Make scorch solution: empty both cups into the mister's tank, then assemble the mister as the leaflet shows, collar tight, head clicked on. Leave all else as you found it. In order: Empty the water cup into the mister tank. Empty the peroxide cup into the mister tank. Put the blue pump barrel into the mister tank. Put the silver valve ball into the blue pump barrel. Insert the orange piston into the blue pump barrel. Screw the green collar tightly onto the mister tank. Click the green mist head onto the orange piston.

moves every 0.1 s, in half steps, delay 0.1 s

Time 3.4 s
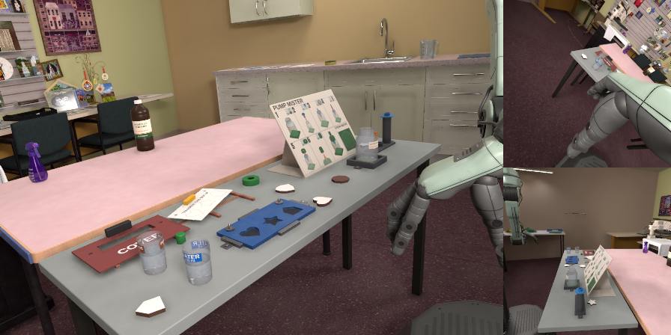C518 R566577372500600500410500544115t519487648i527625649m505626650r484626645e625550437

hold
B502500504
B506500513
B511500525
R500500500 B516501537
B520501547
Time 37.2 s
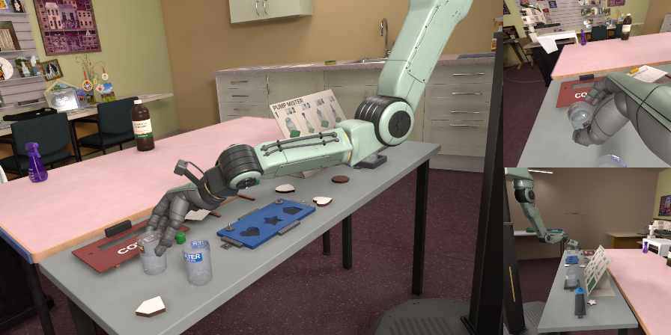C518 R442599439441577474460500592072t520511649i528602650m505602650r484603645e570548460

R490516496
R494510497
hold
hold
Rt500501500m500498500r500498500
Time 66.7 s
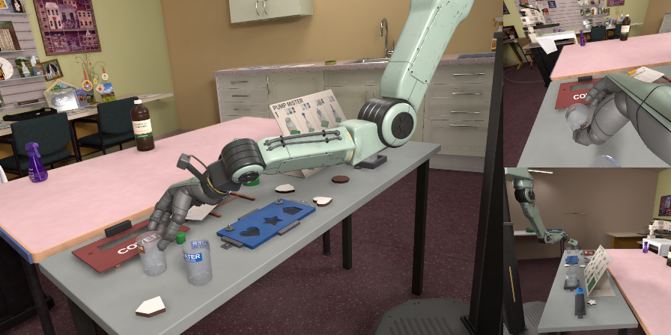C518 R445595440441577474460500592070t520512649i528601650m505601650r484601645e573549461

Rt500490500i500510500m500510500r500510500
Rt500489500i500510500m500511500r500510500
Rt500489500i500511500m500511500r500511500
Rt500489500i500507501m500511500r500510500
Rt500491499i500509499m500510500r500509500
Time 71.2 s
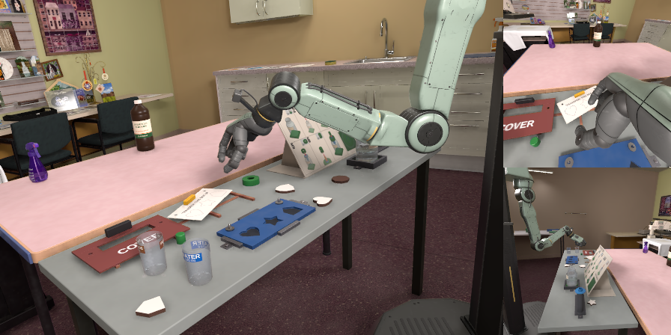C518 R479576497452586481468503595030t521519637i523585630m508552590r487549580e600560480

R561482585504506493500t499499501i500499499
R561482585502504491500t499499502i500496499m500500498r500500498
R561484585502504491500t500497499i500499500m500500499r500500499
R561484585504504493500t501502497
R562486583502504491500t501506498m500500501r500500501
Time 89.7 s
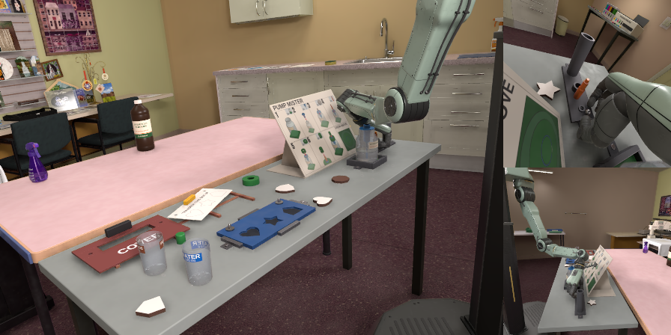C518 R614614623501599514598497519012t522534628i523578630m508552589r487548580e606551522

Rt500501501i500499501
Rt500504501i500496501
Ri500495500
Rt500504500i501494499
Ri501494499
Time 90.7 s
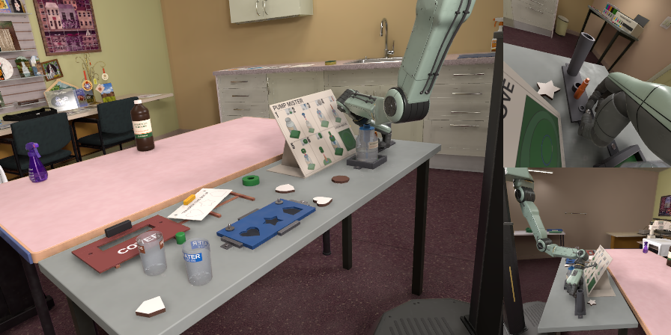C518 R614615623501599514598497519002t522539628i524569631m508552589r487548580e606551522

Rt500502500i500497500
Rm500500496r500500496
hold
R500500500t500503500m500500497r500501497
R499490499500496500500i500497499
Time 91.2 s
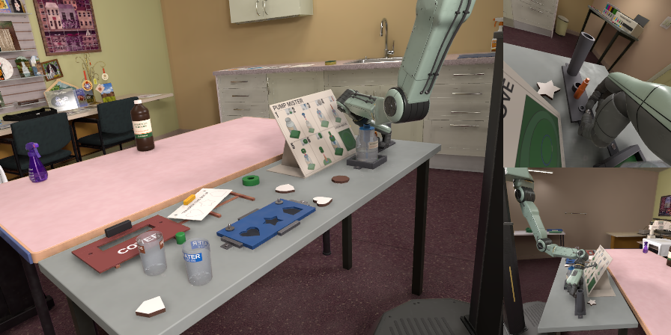C518 R614615623501599514598497519002t522539628i524568631m508552584r487549575e606551522

R498474496499492499500
R495454490499486499500
R492438485496480499500
R489428476494472497500
R486420471494466497500
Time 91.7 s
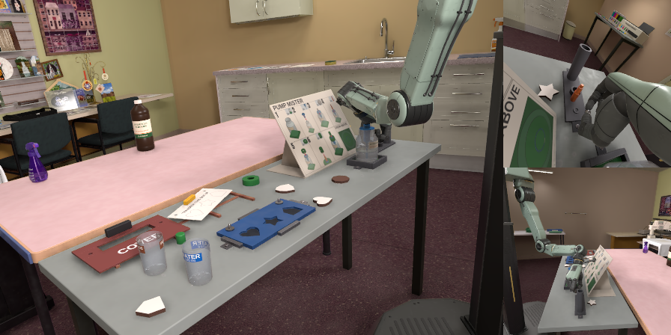C518 R613605621500599513596496529002t522540629i524568631m508552582r487549573e607553517

R481420464494464497500
R478422459493464499500
R476428452493466499500
R475434447493464496500
R470446441493464496500
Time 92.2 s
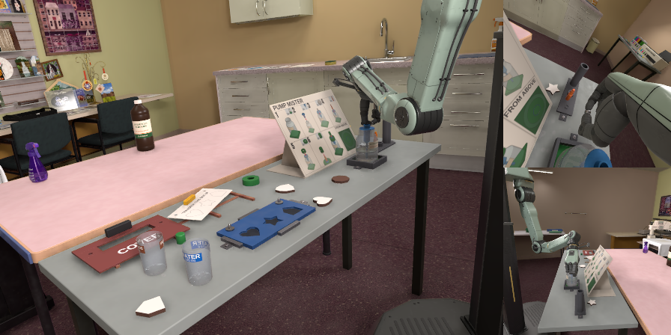C518 R608586612499600508583497556002t522540629i524568631m508552582r487549573e609557507

R468462436493464499500
R471484439493468499500
R475502450493474499500
R483516465496482499500
R489522479497488500500
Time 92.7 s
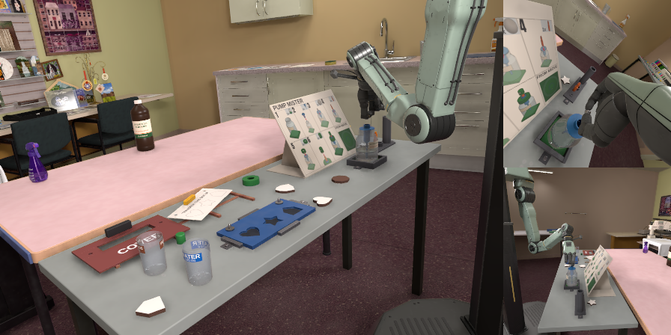C518 R600576594500600501559499581002t522540629i524568631m508552582r487549573e611560495

R494518492
R499510499
hold
hold
hold
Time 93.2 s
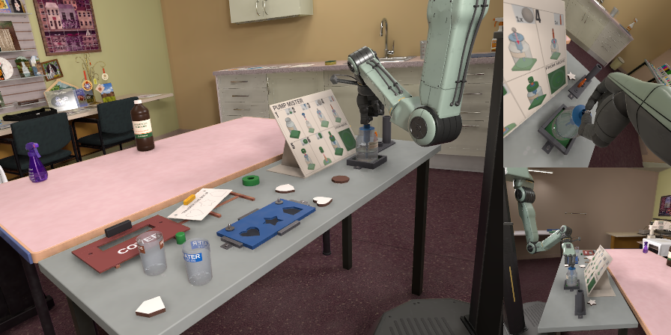C518 R599579592500600500554500584002t522540629i524568631m508552582r487549573e612560491

Rt500501499i500499499
Rt501500500i500499500
Rt500499500i500501500
hold
Rt500499500i500501500
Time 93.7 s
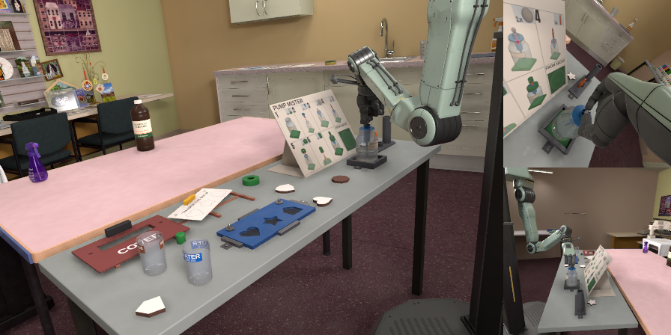C518 R599579592500600500555500584003t522539629i524569631m508552582r487549573e612560491

Rt500498500i500502500
Rt500495500i499505500
Ri499507500m500500504r500499503
Rt500498500m500500506r500499505
Rt500501500m500500506r500499505
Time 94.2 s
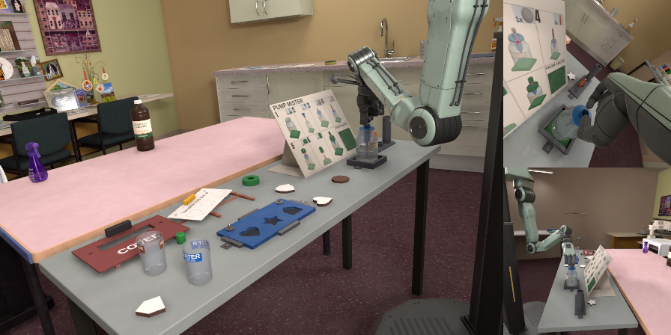C518 R599579592500600500555500584010t522534629i524574631m508552583r487549573e612560491

Ri500501499r500500504
Rm500500502
hold
hold
R502488504500498500500t500499500i500502500
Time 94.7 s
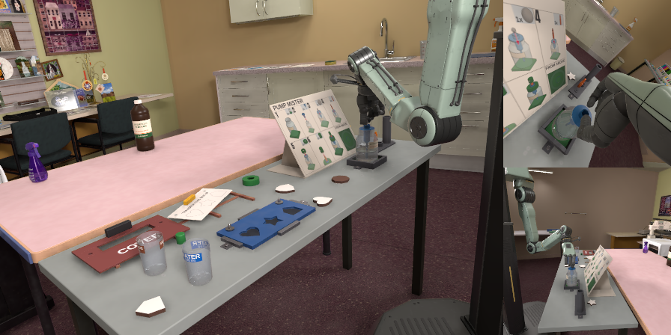C518 R599579592500600500555500584010t522535629i523577630m508552589r487548579e612560491

R506476511500496500500t501500500i500501500
R514472526500492500500t501500500
R522474544500488500500t500501500i500499500
R530486565500484500500
R538500580500480500500
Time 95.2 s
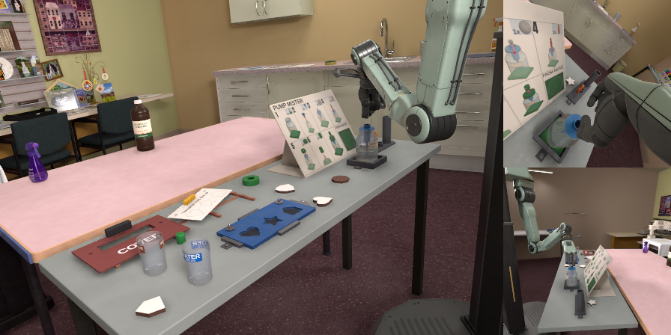C518 R601575596500600500550500586011t523535629i523578630m508552589r487549579e611559497

R542514584500480500500
R542524584501480499500
R541532586503478500500t500499500
R539540582503478500500
R535544569503482500500
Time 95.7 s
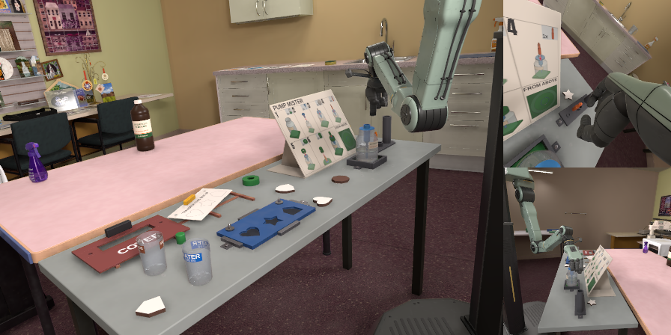C518 R612578620500600499531501595010t522535629i523578630m508552589r487549579e614556512

R527544557503486500500
R519538539503490500500
R512532522503492500500
R503522508
R501512501
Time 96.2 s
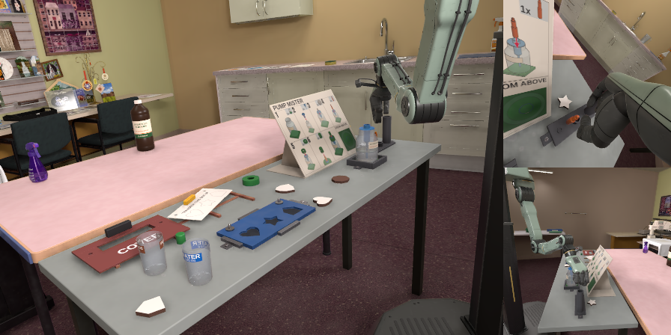C518 R619588633500600499519501598011t522535629i523578630m508552589r487549579e617553520

hold
hold
R499500499
hold
hold
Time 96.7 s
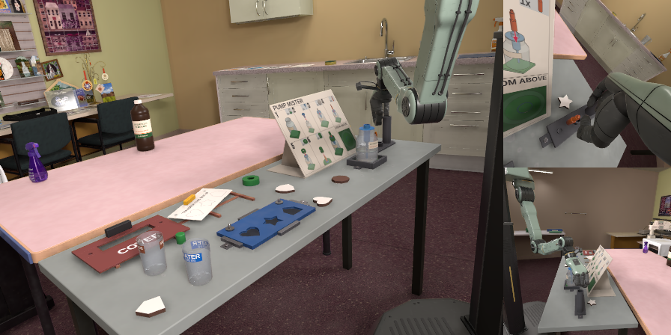C518 R619591634500600500518500598011t522535629i523578630m508552589r487549579e617553520

hold
R500510500
R500524500
R500534500
R500540500
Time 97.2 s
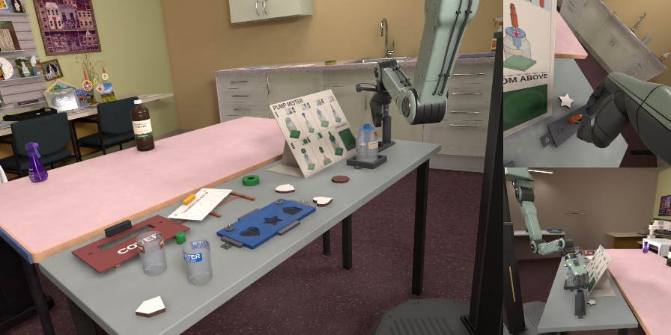C518 R619592634500600500518500598011t522535629i523578630m508552589r487549579e617553519

R500538500
R500532500
R500522500
R500512500
R501506499
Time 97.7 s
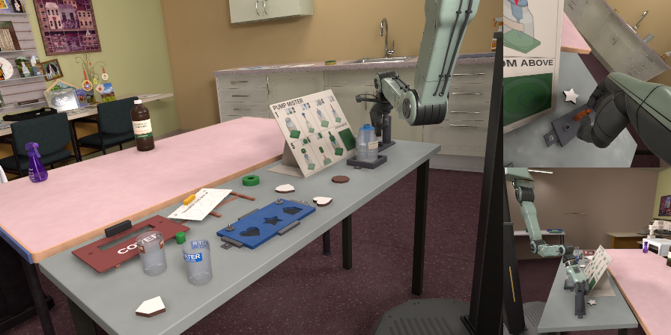C518 R619602634500600500518500598011t522535629i523578630m508552589r487549579e617554518

hold
R500500500
Rt500502500i500499500
Rt500505500i500495500
hold
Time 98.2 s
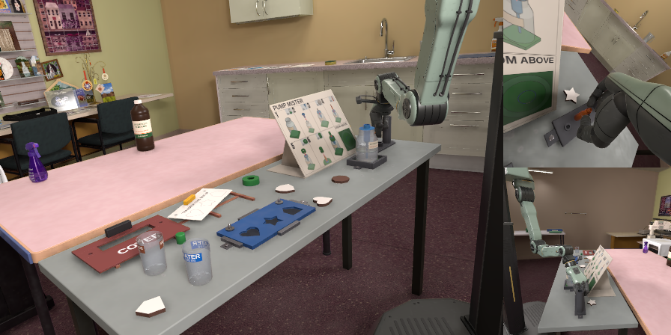C518 R619603634500600500518500598011t522535629i523578630m508552589r487549579e617554518

Ri501495500
Ri501495500
Rt500501500i501495500
Rt500502500i500495500
Rt500503500i500495500
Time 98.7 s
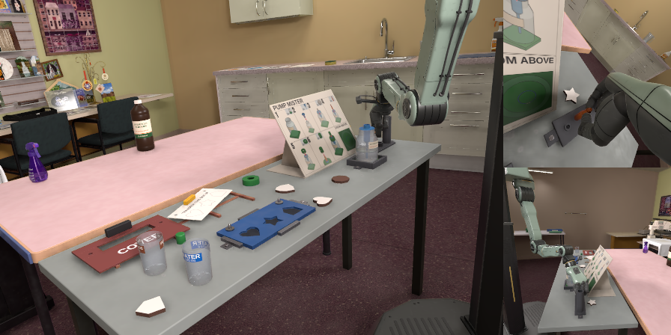C518 R619603634500600500518500598002t522540629i525570630m508552589r487549579e617554518

Rt500501499i500499499
Rt501504497i501497497m500500497r500500498
Rt501507496i501495496m500500496r500500496
Rt501506497
Rt501506498i501494498m500500496r500500497
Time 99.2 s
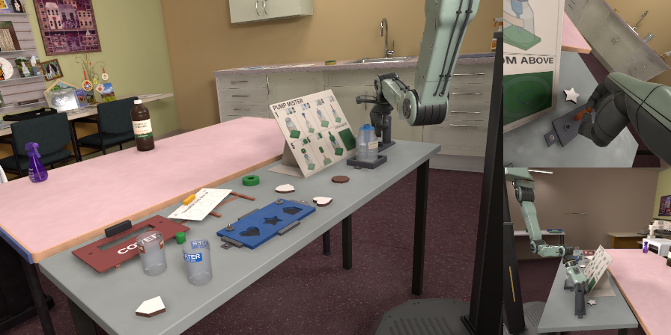C518 R619603634500600500518500598000t522541628i525568630m508552587r487549578e617554518

Rm500500496r500500497
Rm500500496r500500497
Rt500507498i501493497m500500496r500501497
Rm500500496r500501497
R499498499t501509497i502491496r500501497
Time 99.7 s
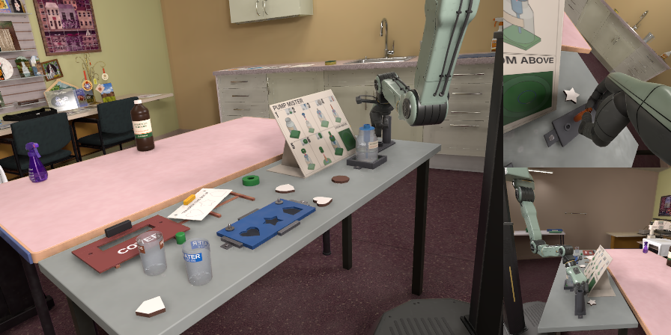C518 R619603634500600500518500598000t522542628i525567630m508552581r487549572e617554518

R497488497t502514493i503486492m500501498r500501498
R497476494t503518490i504483489r500501498
R493462483t503519490i503482489m500501498r500501498
R487450472i504482489
R479438457503500500500m500501499r500501499
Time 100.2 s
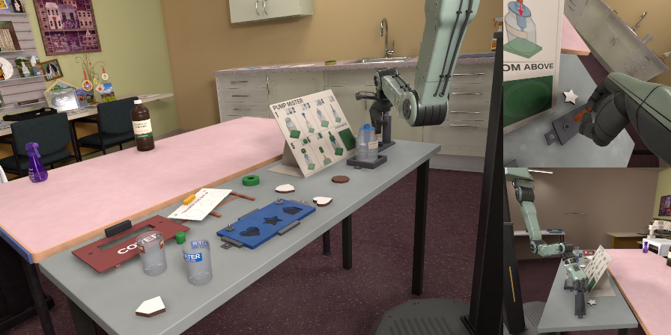C518 R618598633500600500518500598000t522542628i525567631m508553577r487551568e617554517

R472430445
R468432434
R467436429500500500500
R464438427501500499500
R462442425501500499500
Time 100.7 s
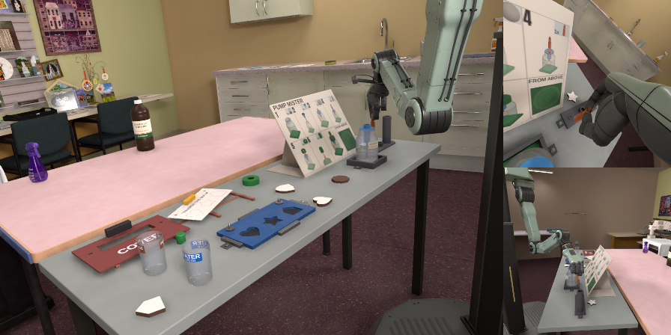C518 R611580617500600503519497598000t522542628i525567631m508554576r487552567e615558506

R464446424500500500500
R462452425500498500500
R467466435500498500500
R473480446
R483494463499500501500
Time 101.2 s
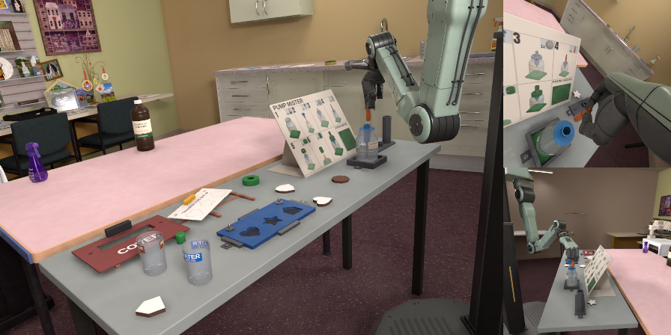C518 R601567598501600506518494598000t522542628i525567631m508554576r487552567e614560494

R489504479
R495510490
R497508497
hold
hold
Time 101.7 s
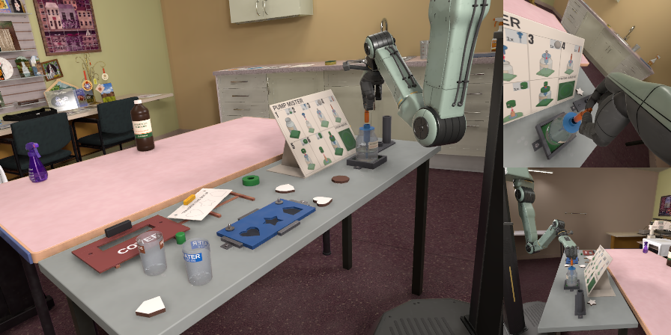C518 R599567592501600506518494598000t522542628i525567631m508554576r487552567e614561490

hold
R501504501
R503508500501500501500
R501510499
R500510497
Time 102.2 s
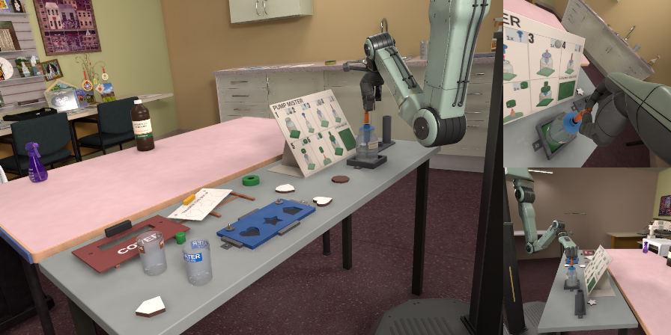C518 R599568592501600506518494598000t522542628i525567631m508554576r487552567e614561489

R500508500
R500506500
R500504500
hold
hold
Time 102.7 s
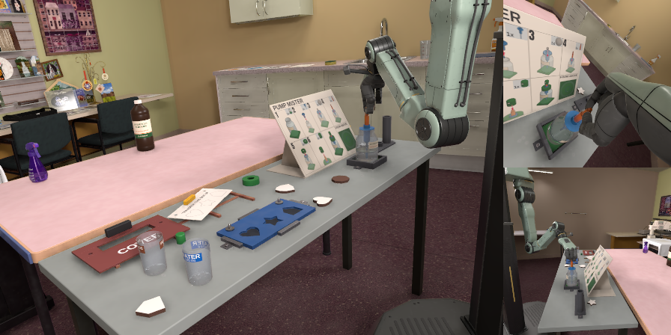C518 R599570592500600506518494598000t522542628i525567631m508554576r487552567e615561487

R500506500
R500512500
R500516500
R500520500
R500522500
